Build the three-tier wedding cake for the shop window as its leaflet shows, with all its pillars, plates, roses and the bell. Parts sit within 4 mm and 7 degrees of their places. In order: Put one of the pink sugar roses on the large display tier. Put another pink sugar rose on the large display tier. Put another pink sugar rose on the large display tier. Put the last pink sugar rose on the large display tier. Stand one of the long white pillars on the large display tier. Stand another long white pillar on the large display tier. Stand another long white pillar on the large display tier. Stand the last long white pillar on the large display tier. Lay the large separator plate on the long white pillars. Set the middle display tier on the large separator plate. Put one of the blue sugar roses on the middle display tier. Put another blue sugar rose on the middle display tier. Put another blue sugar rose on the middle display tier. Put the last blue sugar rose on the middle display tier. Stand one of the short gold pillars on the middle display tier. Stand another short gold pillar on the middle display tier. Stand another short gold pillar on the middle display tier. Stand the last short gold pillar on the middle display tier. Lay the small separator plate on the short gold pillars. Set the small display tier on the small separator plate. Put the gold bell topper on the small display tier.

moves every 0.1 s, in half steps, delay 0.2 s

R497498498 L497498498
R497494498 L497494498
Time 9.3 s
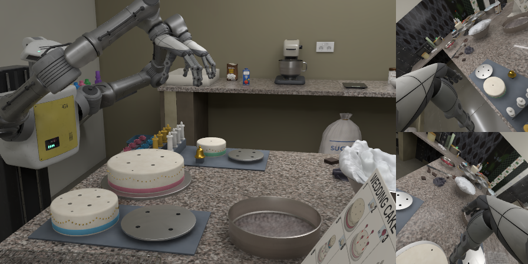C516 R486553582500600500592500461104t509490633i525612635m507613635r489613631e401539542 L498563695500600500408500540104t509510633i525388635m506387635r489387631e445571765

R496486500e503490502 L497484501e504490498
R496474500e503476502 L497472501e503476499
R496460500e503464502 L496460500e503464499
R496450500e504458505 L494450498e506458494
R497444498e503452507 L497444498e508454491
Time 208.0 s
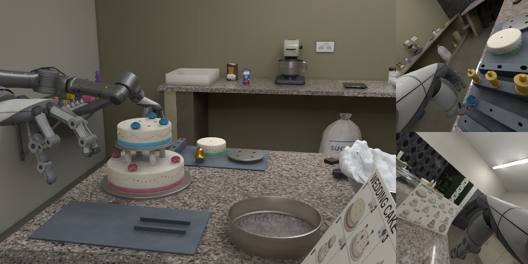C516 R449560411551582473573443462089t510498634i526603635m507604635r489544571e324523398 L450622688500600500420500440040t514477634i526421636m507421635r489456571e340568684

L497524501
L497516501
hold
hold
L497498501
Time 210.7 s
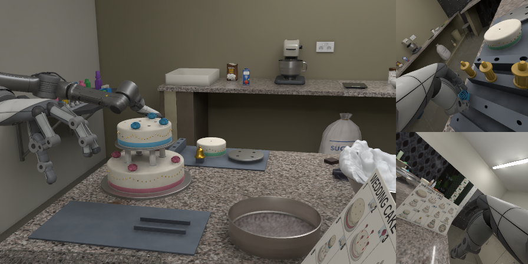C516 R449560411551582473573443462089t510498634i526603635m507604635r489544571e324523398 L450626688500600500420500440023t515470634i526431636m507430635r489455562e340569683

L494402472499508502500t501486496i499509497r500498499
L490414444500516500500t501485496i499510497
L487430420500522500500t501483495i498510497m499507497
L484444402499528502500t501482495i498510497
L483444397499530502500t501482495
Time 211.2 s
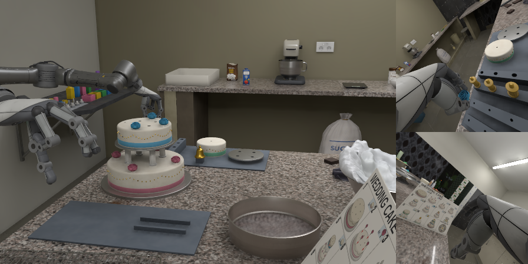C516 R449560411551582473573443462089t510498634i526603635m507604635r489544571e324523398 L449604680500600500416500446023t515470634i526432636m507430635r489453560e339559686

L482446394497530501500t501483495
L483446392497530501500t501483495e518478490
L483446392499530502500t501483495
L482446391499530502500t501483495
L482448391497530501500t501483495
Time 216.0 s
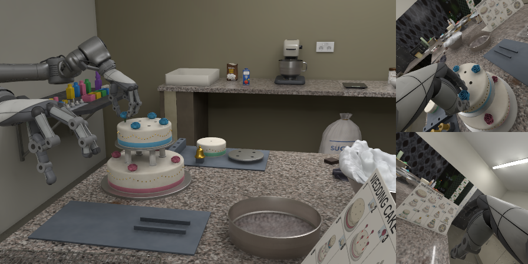C516 R449560411551582473573443462089t510498634i526603635m507604635r489544571e324523398 L437581594499600500404500527022t515470634i526432636m506431635r489453560e360554669

L496520502t499483495
L497518501t499483495
L499512502t499483495
Lt499483495
Lt499483495
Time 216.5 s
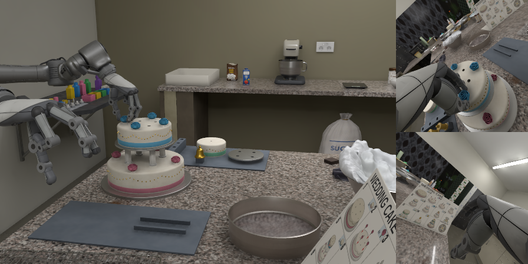C516 R449560411551582473573443462089t510498634i526603635m507604635r489544571e324523398 L438585594500600500404500527022t515470634i526432636m506431635r489453560e360557670

Lt499483495
Lt499483495
Lt499491498i499505499m500503499
Lt500499500i500500501m500500501
Lt500501500i500499500m500499500
hold
Lt500501500i500499499m500499499
Lm500499500
L496500502t499504500i500494500m500494500
Lt499507499i499489499m500493500r500502505
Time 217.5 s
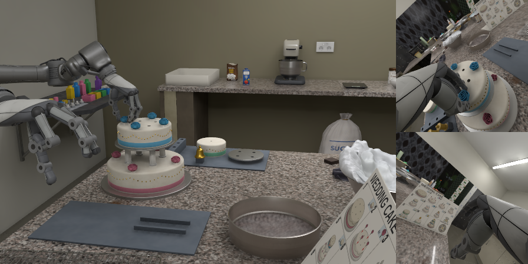C516 R449560411551582474573443462089t510498634i526603635m507604635r489544571e324523398 L438585594500600500404500527026t515473634i526431636m506429635r489453560e360557670

Lt499505500i499488499
Lt500501500i499491499r500501506
Li500499500r500501506
Li501503501r500501505
Lt500499500r500501504
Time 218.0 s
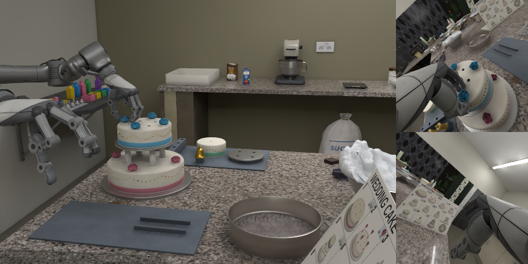C516 R449560411551582473573443462089t510498634i526603635m507604635r489544571e324523398 L438585594499600500404500527041t514478634i525418635m506423635r489455566e360557670

Li500503500r500501502
hold
Li500502500
Li500501500
L499492502
L499480502
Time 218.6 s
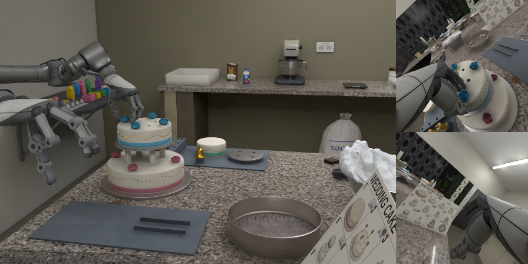C516 R449560411551582473573443462089t510498634i526603635m507604635r489544571e324523398 L438585594500600500404500527038t514477634i526423635m506422635r489457571e360557670

L498458503i500499500
L497436508
L505432522500496500500
L514446545500490500500
L524472570500484500500
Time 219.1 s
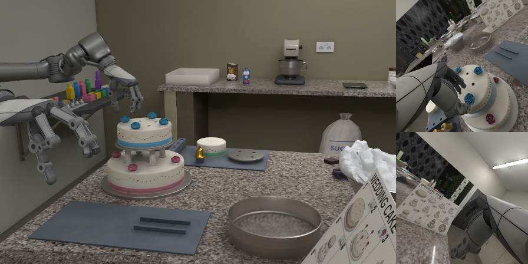C516 R449560411551582474573443462089t510498634i526603635m507604635r489544571e324523398 L438574595500600500403500526038t514477634i526422635m506422635r489457571e361551670

L534498595500478500500e481490523
L541524611500476500500
L541546614501476498500
L538566607501476498500
L535584598503478499500
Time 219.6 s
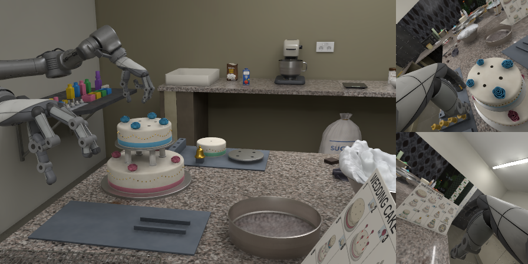C516 R449560411551582473573443462089t510498634i526603635m507604635r489544571e324523398 L447575619499600499400499508038t514477634i526422635m506422635r489457571e355550675

L531590589503480499500
L527588577501482498500
L521580561501486498500
L514572542501490498500
L506556525501494498500e497524498
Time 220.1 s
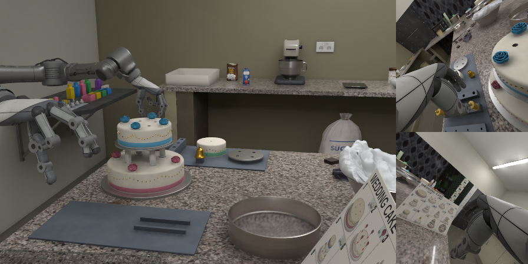C516 R449560411551582473573443462089t510498634i526603635m507604635r489544571e324523398 L455597641499600500400499491038t514477634i526422635m506422635r489457571e351559678

L501538513
L498520506501498498500
hold
L498500499
hold
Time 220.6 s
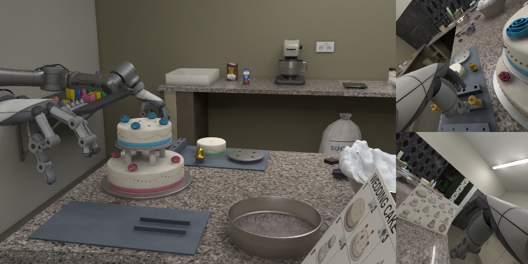C516 R449560411551582473573443462089t510498634i526603635m507604635r489544571e324522398 L456606644499600500401499488038t514477634i526422635m506422635r489457571e350563678

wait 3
L498496499
hold
L498498499
hold
hold
L497514501498500499500
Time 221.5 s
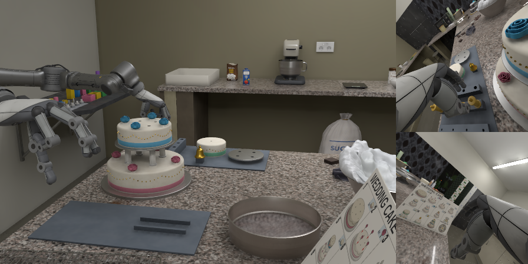C516 R449560411551582473573443462089t510498634i526603635m507604635r489544571e324522398 L457606644499600500401500488038t514477634i526422635m506422635r489457571e350563678

L496530500
L496542500
L496546502
L499542502
L497536501
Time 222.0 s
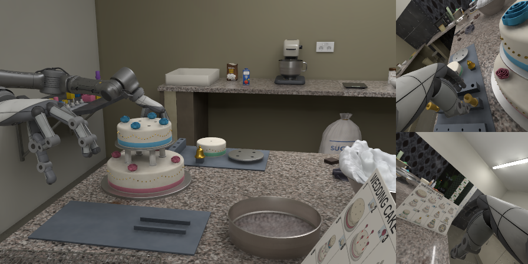C516 R449560411551582473573443462089t510498634i526603635m507604635r489544571e324522398 L456614644500600500401500488038t514477634i526422635m506422635r489457571e349568677

L497528501
L497520501
L497512501
hold
hold
